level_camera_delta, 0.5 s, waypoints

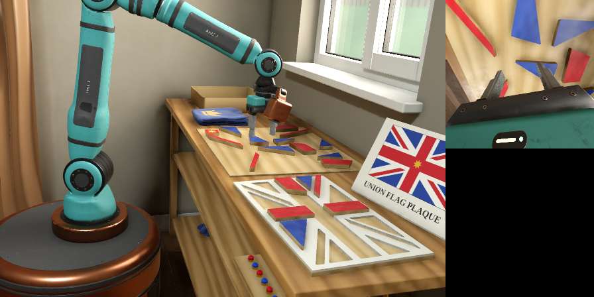R 149 383 1421, 0 100 -1, 88 0 47, 69. Camera 1202, 2 30 95, 100 -5 0

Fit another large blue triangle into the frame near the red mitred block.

R490519569501494500500
